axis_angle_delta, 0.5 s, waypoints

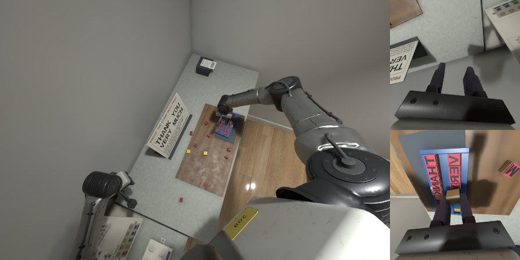R 406 -456 89, -13 -6 -99, 82 55 -15, 23. L 400 189 298, 0 0 -100, 0 100 0, 40. Base. Head -40 69. Camera 203 -36 965, 28 -23 -93, -64 -77 0

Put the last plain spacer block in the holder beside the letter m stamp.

right position: 0.5 -2.0 -1.5; rotation: -0.17 0.03 -0.98 8.4; gripper: 0.0
left position: 0.0 0.0 0.0; rotation: -0.50 0.77 -0.41 0.1
base: 0.0 0.0 0.0
